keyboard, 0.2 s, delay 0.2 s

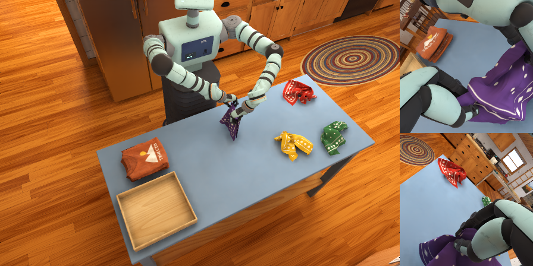R 202 1103 939, 18 98 4, 96 -18 22, 1, tips 13 33 103, 18 46 104, 4 47 105. L 225 1103 836, 16 99 3, 96 -17 21, 1, tips 13 -34 103, 17 -47 105, 3 -47 104. Base. Camera 2098, 2 82 57, 100 -3 0

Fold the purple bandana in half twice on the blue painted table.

R> a8 f5 s2 l3 x1 L> a8 f6 s2 i1 l3 x1
